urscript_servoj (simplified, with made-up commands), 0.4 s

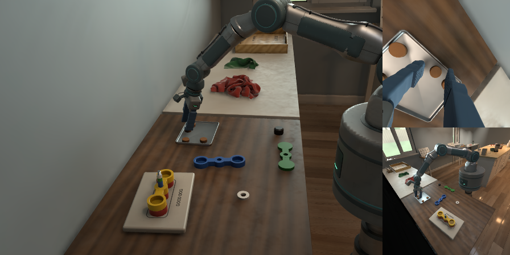R joints 15 67 66 -3 27 133, 777 -205 50, 31 -11 -94, 53 -80 27, 47. Torso joints 272. Base. Camera 233 1086 725, 33 -83 -45, -94 -35 -6
servoj([0.2601, 1.1764, 1.1574, -0.0543, 0.4656, 2.3156])
rq_move(121)
set_torso([0.272])
set_base([0.000, 0.000, 0.0000])

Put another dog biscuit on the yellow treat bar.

servoj([0.2565, 1.2002, 1.1447, -0.0576, 0.4561, 2.3222])
rq_move(155)
set_base([0.000, 0.000, -0.0001])
